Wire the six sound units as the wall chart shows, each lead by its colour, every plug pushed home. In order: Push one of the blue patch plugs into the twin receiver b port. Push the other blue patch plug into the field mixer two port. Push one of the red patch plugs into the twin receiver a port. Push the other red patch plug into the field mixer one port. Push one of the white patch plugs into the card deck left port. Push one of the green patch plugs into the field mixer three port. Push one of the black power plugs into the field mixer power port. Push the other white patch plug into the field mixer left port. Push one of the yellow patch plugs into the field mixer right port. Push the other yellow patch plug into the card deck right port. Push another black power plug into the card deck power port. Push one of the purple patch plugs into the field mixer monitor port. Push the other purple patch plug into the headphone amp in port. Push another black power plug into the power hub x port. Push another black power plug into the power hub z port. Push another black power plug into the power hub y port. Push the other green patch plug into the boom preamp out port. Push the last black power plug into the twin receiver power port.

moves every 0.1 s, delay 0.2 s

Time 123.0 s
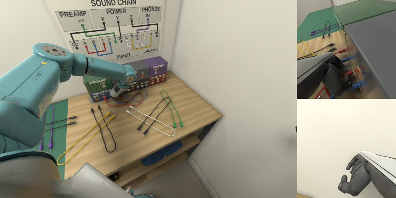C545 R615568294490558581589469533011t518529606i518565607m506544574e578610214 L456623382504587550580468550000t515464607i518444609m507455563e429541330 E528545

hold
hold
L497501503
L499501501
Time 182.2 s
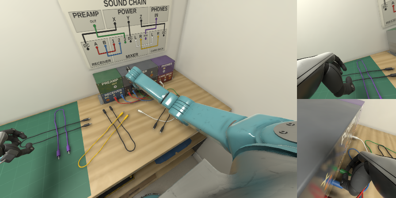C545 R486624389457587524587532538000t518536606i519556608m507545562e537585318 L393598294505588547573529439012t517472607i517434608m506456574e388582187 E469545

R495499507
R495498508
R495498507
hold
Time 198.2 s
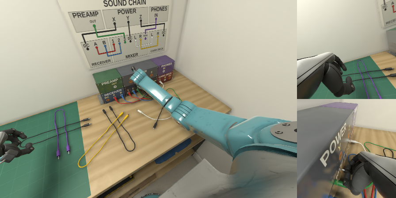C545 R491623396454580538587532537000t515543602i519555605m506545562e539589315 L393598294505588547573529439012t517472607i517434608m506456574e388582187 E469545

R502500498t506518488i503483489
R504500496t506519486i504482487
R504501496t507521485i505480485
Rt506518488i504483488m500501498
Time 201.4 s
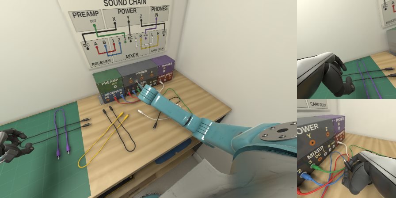C545 R503620369459581541584517552000t516541604i521554607m507545562e561601303 L393598294505588547573529439012t517472607i517434608m506456574e388582187 E469545

R506508480507493495500t506525480i503478480m500501500
R506511482507493495500t506521482i501483486m500500497
R504512486506494496500t507517486i504485487m500500497
R502511491505496497500t507514489i505488490m500500497
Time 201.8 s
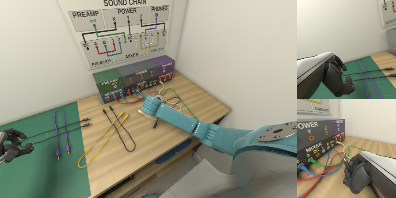C545 R505623362460580545580506560000t513544604i520551606m507545566e567603298 L393598294505588547573529439012t517472607i517434608m506456574e388582187 E469545

R501509496t509522482i506482484m500501497
R501508498t510525479i507479481m500501498e504499500
R500505499e503498501
R500502500t508517487i504485487m500500502e501499500
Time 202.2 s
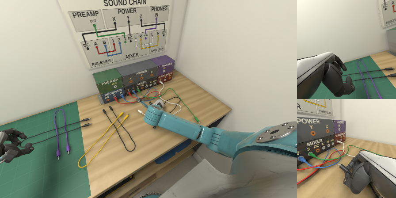C545 R506627359461579548577500564000t513544604i519552606m507545562e572604295 L393598294505588547573529439012t517472607i517434608m506456574e388582187 E469545

Rt505499498i501502497m500499507e500501500
Rt504481502i498517501m500498508
R500500501500499500500t503479502i497519502m500500507
Rt501483503m499500508
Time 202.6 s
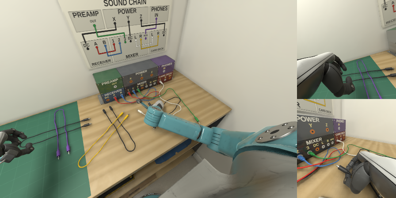C545 R507628358461579547577500563000t514544603i520553606m507544566e573604295 L393598294505588547573529439012t517472607i517434608m506456574e388582187 E469545

Rt501492501
Rt501498500i500501500m500500503
hold
hold
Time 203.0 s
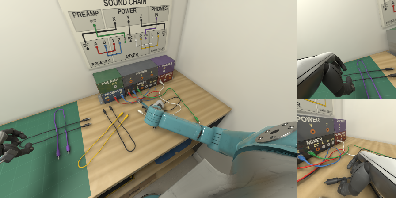C545 R507628359460579547577500564019t517524607i517571608m506544575e573604295 L393598294505588547573529439012t517472607i517434608m506456574e388582187 E469545

hold
R503500501
R505500502
R508500504
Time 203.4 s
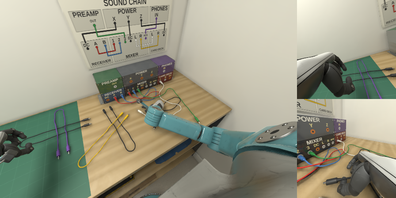C545 R507628359460579547577500564019t517524606i517571608m506544575e573604295 L393598294505588547573529439012t517472607i517434608m506456574e388582187 E469545

R510500505
R511500505
R510500505
R508500504
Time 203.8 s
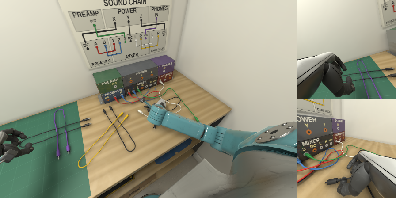C545 R510628360460579547577500564019t517524606i517571608m506544575e576603295 L393598294505588547573529439012t517472607i517434608m506456574e388582187 E469545

R505500502t499497500i499502500
Rt499492501i499508500
Rt498488507i498512507
Ri499510507
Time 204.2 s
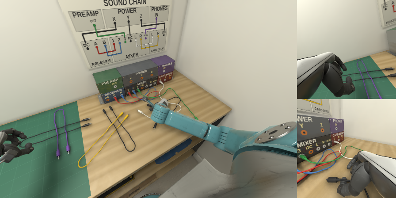C545 R513628362460579547577500564021t517522606i517572608m506544575e579602295 L393598294505588547573529439012t517472607i517434608m506456574e388582187 E469545

hold
Rt497496503i499506503
Ri499506503
Rt497496502i499506502
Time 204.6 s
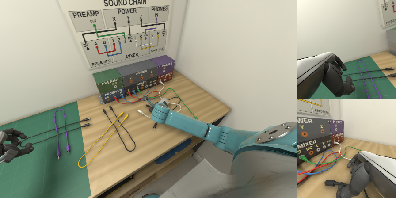C545 R513627362460578548577500564034t516513613i516580614m506544575e579602295 L393598294505588547573529439012t517472607i517434608m506456574e388582187 E469545

R500506500
Rt499496501i499505501
Rt499496501
Rt499496501i498504501
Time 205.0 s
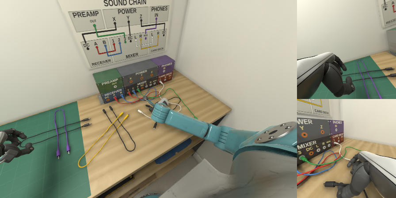C545 R513627362460578548577500564037t515512614i516583616m506544575e579601295 L393598294505588547573529439012t517472607i517434608m506456574e388582187 E469545

R499506500i498504500
R498505499t498496500
R497505498i498504500
R495503497
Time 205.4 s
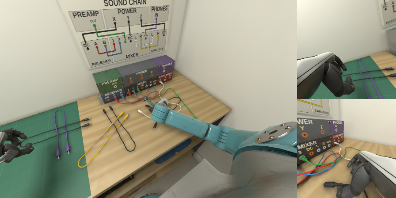C545 R513627362460578548577500564039t516510615i515583616m506544575e579601295 L393598294505588547573529439012t517472607i517434608m506456574e388582187 E469545

R492502497t498498499
R490500498t498499499i499500500
R489496499i500497500
R489492501t500502500i500496500
